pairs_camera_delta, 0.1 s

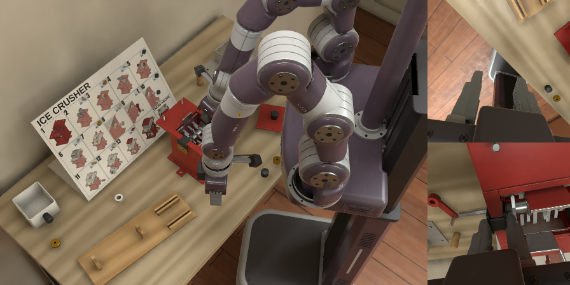R -14 -82 1515, -21 36 91, -65 64 -41, 23. L 8 123 1275, 0 56 83, 8 -82 56, 44. Base. Camera 1364, 0 -56 -83

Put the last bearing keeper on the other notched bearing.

R: position x=+0 y=+2 z=+2 rotation rx=-0.1 ry=-0.1 rz=+0.1 grip=-22 | L: position x=+0 y=+0 z=+0 | base forward=+0 left=+0 turn_left=+0.0
